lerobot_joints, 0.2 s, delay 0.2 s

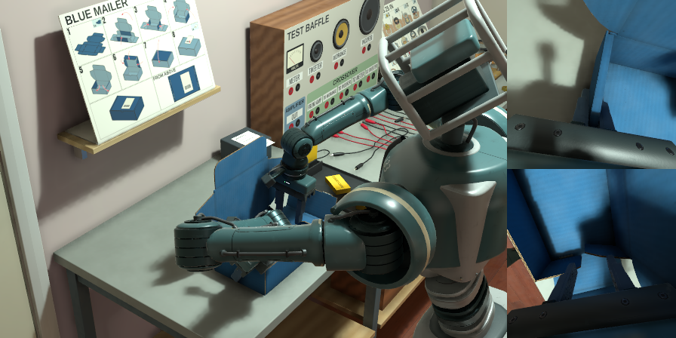R joints 90 33 -106 100 83 -73 -21, 465 -118 879, 8 1 -100, 100 1 8, 50. L joints 82 31 -115 113 38 -69 100, 455 98 824, 51 0 -86, 0 -100 0, 9. Torso joints 398. Base. Camera -376 1104 1858, 53 -68 -50, -79 -61 -1
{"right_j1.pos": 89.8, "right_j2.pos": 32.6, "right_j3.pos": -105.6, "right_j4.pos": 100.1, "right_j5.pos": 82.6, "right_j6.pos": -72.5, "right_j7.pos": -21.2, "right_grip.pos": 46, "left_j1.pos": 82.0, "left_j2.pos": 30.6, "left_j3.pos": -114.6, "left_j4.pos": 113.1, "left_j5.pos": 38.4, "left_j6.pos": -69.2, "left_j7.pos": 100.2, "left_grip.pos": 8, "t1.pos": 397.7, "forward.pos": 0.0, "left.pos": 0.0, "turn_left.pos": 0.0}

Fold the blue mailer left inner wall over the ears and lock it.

{"right_j1.pos": 88.5, "right_j2.pos": 31.8, "right_j3.pos": -106.3, "right_j4.pos": 98.1, "right_j5.pos": 82.9, "right_j6.pos": -72.3, "right_j7.pos": -22.3, "right_grip.pos": 48, "left_j1.pos": 78.6, "left_j2.pos": 29.8, "left_j3.pos": -116.0, "left_j4.pos": 110.6, "left_j5.pos": 32.2, "left_j6.pos": -68.3, "left_j7.pos": 102.1, "left_grip.pos": 12, "t1.pos": 396.4, "forward.pos": 0.0, "left.pos": 0.0, "turn_left.pos": 0.0}
